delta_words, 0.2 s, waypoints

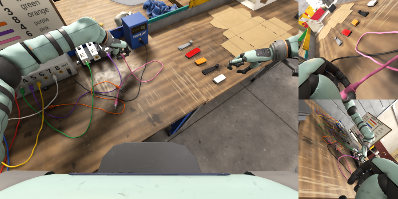R 320 384 318, -29 96 4, -94 -30 14, 14, tips 14 21 91, 14 58 92, 5 36 62. L -128 468 472, 0 100 0, -85 0 -52, 2, tips 15 -28 90, 16 -48 92, 5 -37 53. Base. Head 0 57. Camera 527, 0 89 45, 100 0 0

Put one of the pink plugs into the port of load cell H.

R right 0 tipaway 0 open 1t500500500i500500500m500500499 L left 3 down 7 away 5 tipaway 0 close 2t503482491i504519484m500500500 B500500500
